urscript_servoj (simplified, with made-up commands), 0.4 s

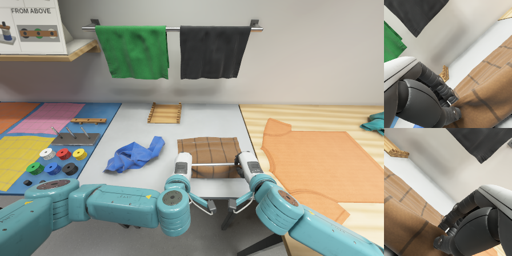R joints 22 42 -51 136 -21 -77 65, 458 -166 819, 43 0 -90, 90 -1 43, 5, tips 15 37 125, 21 57 126, 4 57 125. L joints 57 20 -90 122 -17 -101 86, 456 21 818, 43 0 -90, -90 1 -43, 2, tips 15 -39 124, 21 -55 125, 4 -58 125. Torso joints 234. Base. Head 0 45. Camera 180 0 1290, 71 0 -71, 0 -100 0
right: servoj([0.3872, 0.7271, -0.8890, 2.3788, -0.3646, -1.3476, 1.1360])
right: rq_move(242)
right: set_thumb([0.015, 0.037, 0.125])
right: set_index([0.021, 0.057, 0.126])
right: set_middle([0.004, 0.057, 0.125])
left: servoj([0.9947, 0.3451, -1.5682, 2.1297, -0.2958, -1.7686, 1.5004])
left: rq_move(250)
left: set_thumb([0.015, -0.039, 0.124])
left: set_index([0.021, -0.055, 0.125])
left: set_middle([0.004, -0.058, 0.125])
set_torso([0.234])
set_base([0.000, 0.000, 0.0000])
set_head([0.0009, 0.7846])

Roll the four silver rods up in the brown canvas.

right: servoj([0.3656, 0.7208, -0.8973, 2.3335, -0.4765, -1.2718, 1.1820])
right: rq_move(243)
left: servoj([0.9941, 0.3482, -1.6035, 2.0895, -0.3890, -1.7347, 1.5282])
left: set_thumb([0.016, -0.039, 0.124])
left: set_middle([0.004, -0.058, 0.126])
set_head([0.0026, 0.7840])
